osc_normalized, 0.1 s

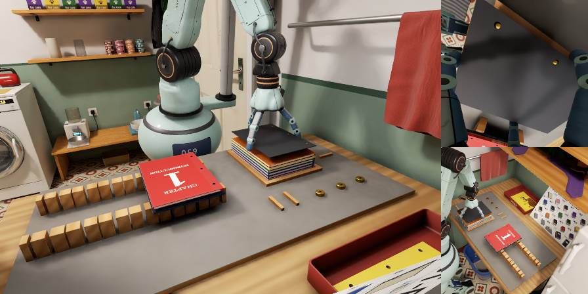R 280 160 77, -1 0 -100, 100 1 -1, 142, tips 0 -88 142, 81 45 140, -81 45 140. Base. Camera 884 -243 363, -84 36 -40, 41 91 -4

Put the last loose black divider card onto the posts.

[0.002, -0.002, -0.015, 0.000, 0.000, 0.000, -1.00, 0.000, 0.000, 0.000, 0.000, 0.000, 0.000, 0.000, 0.000, 0.000, 0.000, 0.000, 0.000]
